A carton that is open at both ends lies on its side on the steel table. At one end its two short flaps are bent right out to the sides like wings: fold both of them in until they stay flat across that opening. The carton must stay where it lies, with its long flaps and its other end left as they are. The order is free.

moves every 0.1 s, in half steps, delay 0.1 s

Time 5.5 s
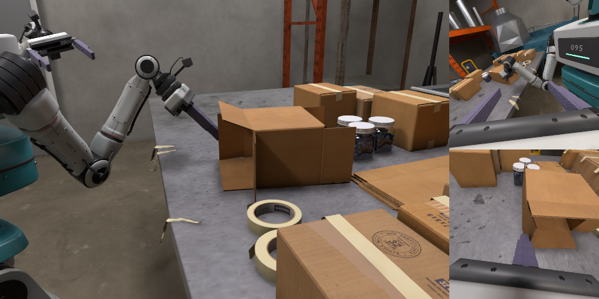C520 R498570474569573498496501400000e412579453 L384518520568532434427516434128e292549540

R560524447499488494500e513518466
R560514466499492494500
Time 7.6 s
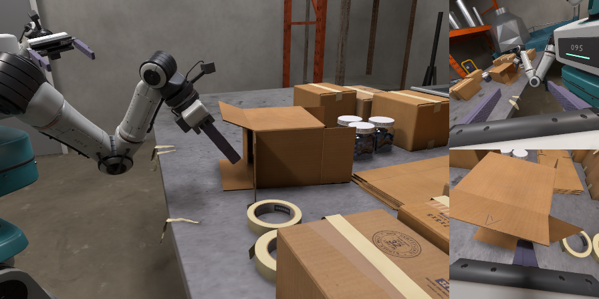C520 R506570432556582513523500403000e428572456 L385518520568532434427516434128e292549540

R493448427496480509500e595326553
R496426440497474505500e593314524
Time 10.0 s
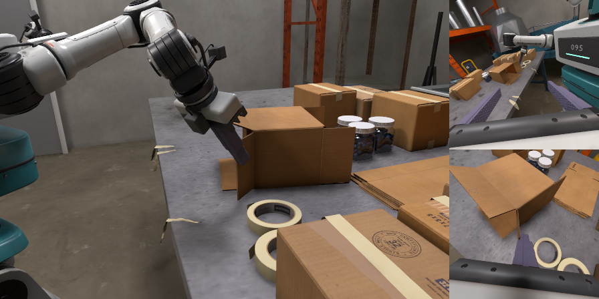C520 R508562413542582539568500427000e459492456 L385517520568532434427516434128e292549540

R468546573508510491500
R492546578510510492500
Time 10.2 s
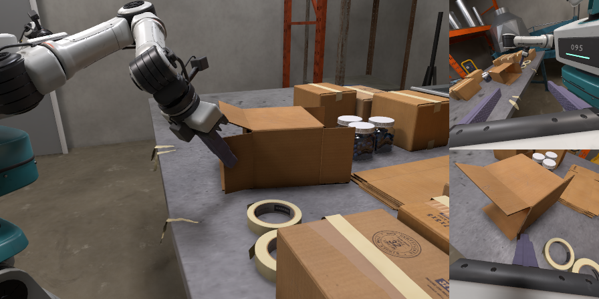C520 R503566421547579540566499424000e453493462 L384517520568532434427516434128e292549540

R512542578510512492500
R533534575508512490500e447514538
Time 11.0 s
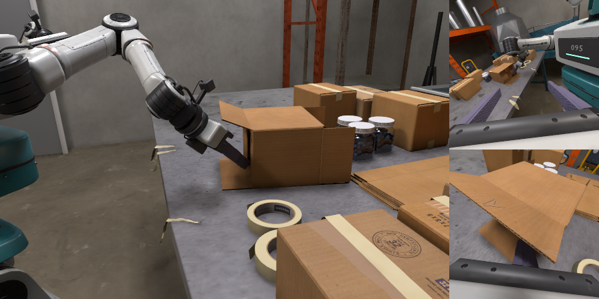C520 R513576442559570540556500417000e438498474 L385517520568532434427516434128e292549540

R500500500
R497500497
R478492479498500502500
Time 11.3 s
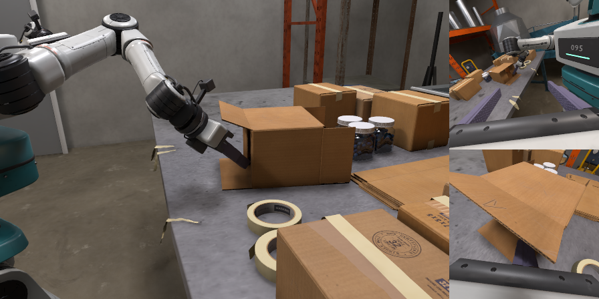C520 R513576442560570540556500417000e438498474 L385517520568532434427516434128e292549540

R458484456495500505540e508482491
R445476441494500511540e514470484
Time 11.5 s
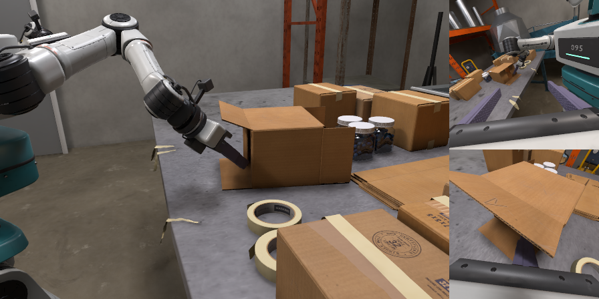C520 R511575440559570539556500417000e438498474 L385518520568532434427516434128e292549540

R438472434490500516540
R439466432487500522540
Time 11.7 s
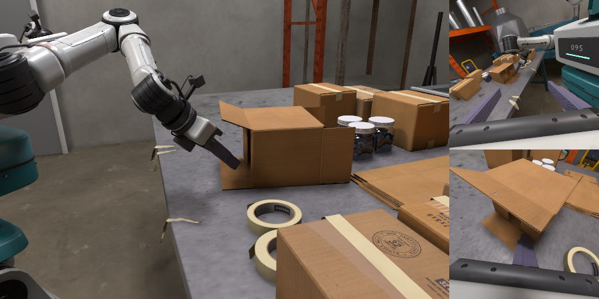C520 R505573434557573538556500417000e439495472 L385517520568532434427516434128e292549540

R445462431484500525540
R451462434482500527540
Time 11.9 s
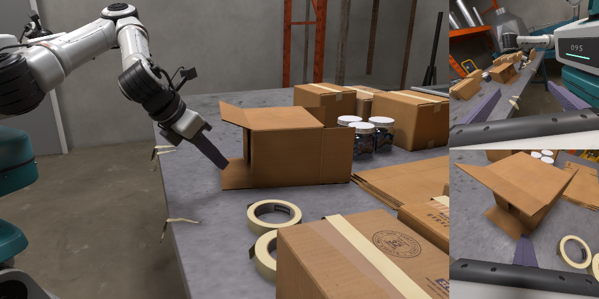C520 R498569426551579534556500417000e440492471 L385518520568532434427516434128e292549540

R456464437482500527540
R466468450485500523540e504480489
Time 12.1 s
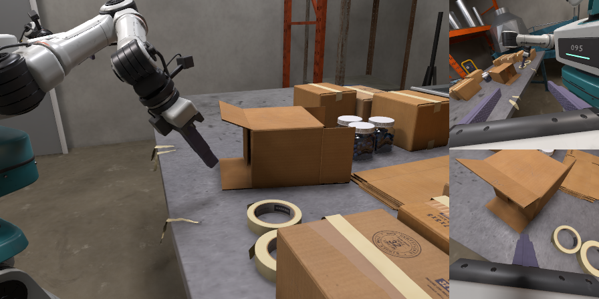C520 R492565419543586529556500417008e441490469 L385517520568532434427516434128e292549540

R477476464488500518540
R488488481492500510540
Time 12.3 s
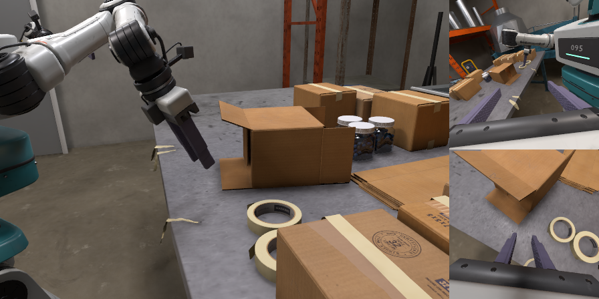C520 R488561413535591524556500417048e442487468 L385518520568532434427516434128e292549540

R495498495497500503540
R500500500500500500540
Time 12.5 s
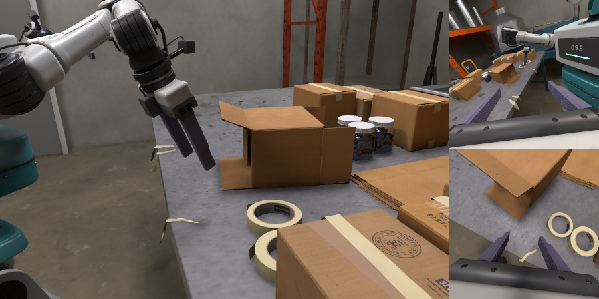C520 R487559411531593521555500417088e442487467 L385517520568532434427516434128e292549540

hold
hold
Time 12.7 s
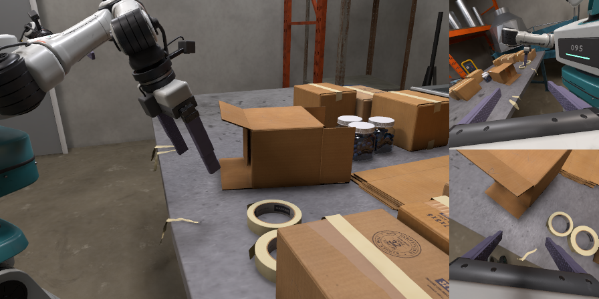C520 R486560411531593521555500417127e442487467 L385517520568532434427516434128e292549540

hold
hold
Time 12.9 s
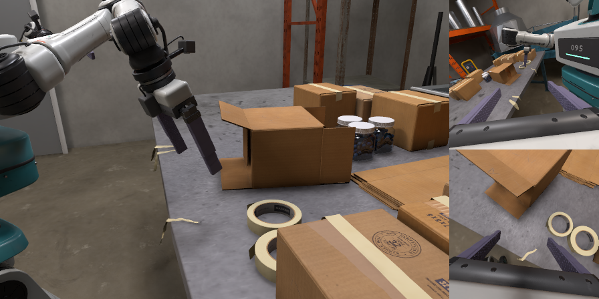C520 R487559411531593521555500417128e442487467 L385517520568532434427516434128e292549540

hold
hold
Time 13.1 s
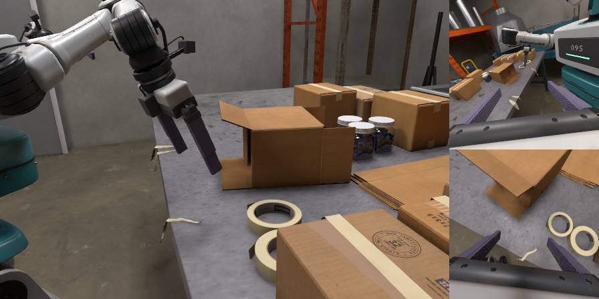C520 R487559411531593521555500417128e442487467 L385517520568532434427516434128e292549540

hold
hold
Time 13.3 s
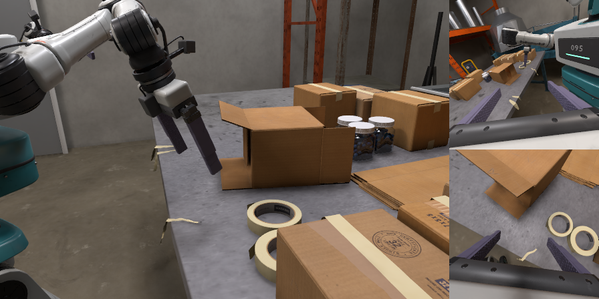C520 R487559411531593521555500417128e442487467 L385517520568532434427516434128e292549540

hold
hold
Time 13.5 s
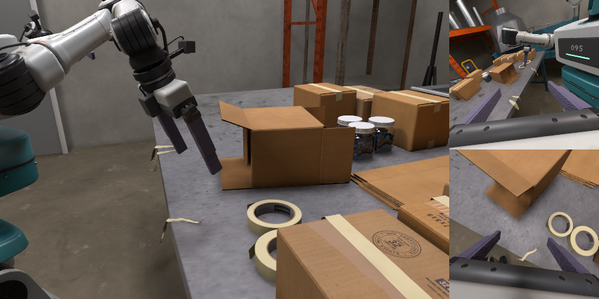C520 R487559411531593521555500417128e442487467 L385517520568532434427516434128e292549540

done
